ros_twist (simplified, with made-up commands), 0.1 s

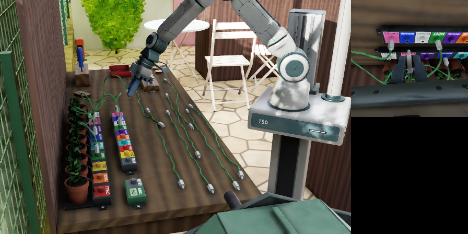R 272 -595 141, 38 -37 -85, 70 72 0, 15. Base. Camera 1598 255 699, -83 -40 -39, -44 90 0

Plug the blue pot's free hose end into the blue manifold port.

twist: {linear: {x: 0.063, y: -0.073, z: -0.044}, angular: {x: -0.33, y: -0.31, z: -0.22}}
gripper: {position: 0.000}
cmd_vel: {linear: {x: 0.000, y: 0.000}, angular: {z: 0.00}}
